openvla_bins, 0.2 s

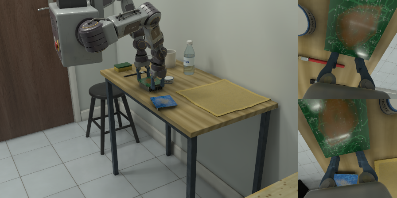R 43 -69 1707, -2 86 50, 86 -24 45, 40. L -26 -115 1817, 11 94 32, -86 25 -45, 40. Base. Camera 673, -3 -91 -41

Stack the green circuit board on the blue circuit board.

127 126 129 128 128 128 142 129 127 126 128 128 128 142 128 128 128
